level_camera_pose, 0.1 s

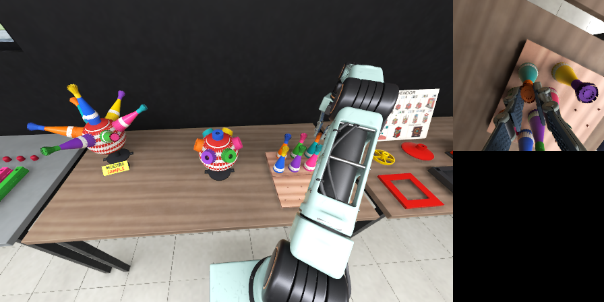R 446 510 616, 0 100 0, 70 0 -72, 19. Base. Camera 661, 0 71 70, 100 0 0
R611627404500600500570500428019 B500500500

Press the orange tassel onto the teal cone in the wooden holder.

R611627404500600501570500428040
